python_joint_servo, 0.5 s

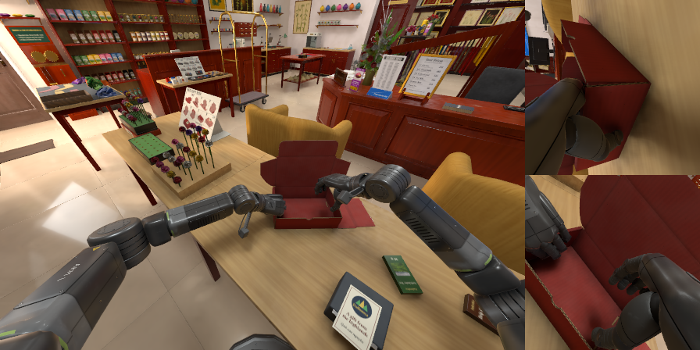R joints 43 48 -35 111 53 -69 16, 514 -205 945, 12 7 -99, 88 45 14, 63, tips 15 9 125, 21 86 125, 4 88 125, -12 87 122, -28 89 109. L joints 62 22 -78 83 58 -37 -49, 561 -30 829, 63 -3 -78, 11 99 4, 3, tips 14 -40 123, 20 -59 125, 4 -57 124, -12 -57 121, -27 -57 109. Torso joints 299. Base. Head 2 38. Camera 96 1 1400, 77 2 -64, 3 -100 0
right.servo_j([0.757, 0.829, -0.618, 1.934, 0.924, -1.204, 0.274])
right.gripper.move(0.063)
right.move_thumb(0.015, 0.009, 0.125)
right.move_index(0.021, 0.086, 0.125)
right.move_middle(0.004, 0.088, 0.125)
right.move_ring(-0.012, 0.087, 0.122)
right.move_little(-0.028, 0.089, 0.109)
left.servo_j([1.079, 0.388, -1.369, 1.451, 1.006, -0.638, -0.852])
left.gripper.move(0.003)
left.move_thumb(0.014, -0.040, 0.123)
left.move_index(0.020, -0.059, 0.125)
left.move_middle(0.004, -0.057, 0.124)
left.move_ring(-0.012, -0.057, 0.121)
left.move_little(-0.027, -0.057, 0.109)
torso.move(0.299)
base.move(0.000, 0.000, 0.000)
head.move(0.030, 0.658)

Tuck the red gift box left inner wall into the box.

right.servo_j([0.656, 0.824, -0.663, 1.985, 0.699, -1.284, 0.525])
right.gripper.move(0.033)
right.move_thumb(0.015, 0.022, 0.125)
right.move_index(0.021, 0.070, 0.126)
right.move_middle(0.004, 0.072, 0.125)
right.move_ring(-0.012, 0.071, 0.122)
right.move_little(-0.027, 0.072, 0.109)
left.servo_j([1.079, 0.386, -1.370, 1.447, 1.006, -0.635, -0.855])
left.gripper.move(0.000)
left.move_thumb(0.018, -0.066, 0.110)
left.move_index(0.020, -0.041, 0.118)
left.move_middle(0.004, -0.050, 0.120)
left.move_ring(-0.012, -0.056, 0.120)
left.move_little(-0.027, -0.056, 0.109)
